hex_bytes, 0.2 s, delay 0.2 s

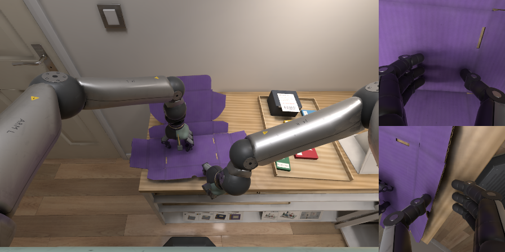R 73 672 258, -18 92 35, 42 40 -81, 34, tips 0 -27 145, 23 25 147, 0 25 147, -23 25 146. L -48 683 415, 0 100 0, -100 0 -9, 59, tips 0 40 145, 23 -37 146, 0 -37 146, -23 -37 146. Base. Head 0 53. Camera 1503, 0 80 60, 100 0 0

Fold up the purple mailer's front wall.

7F77F280D800800800BAB800800800800800800800800800800800800800800800800800800835800800800800800800800800800800800800800800800800800
